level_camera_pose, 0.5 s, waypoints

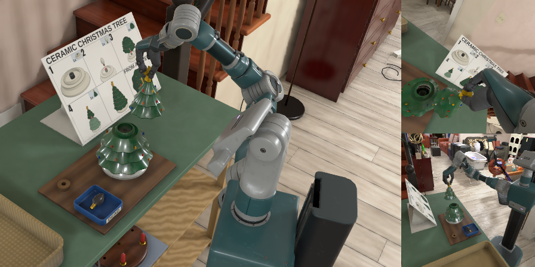R -63 779 1150, 1 100 1, -81 0 58, 4, tips 16 35 124, 24 53 126, 8 54 125, -10 43 56, -22 42 51. Camera 1075, 7 65 76, 99 -11 0
R484695538501600501419500558004t500500500i500500500m500500500r500500500l500500500

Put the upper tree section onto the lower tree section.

R471694516500600501415500553000t506538481i495480490m497484491
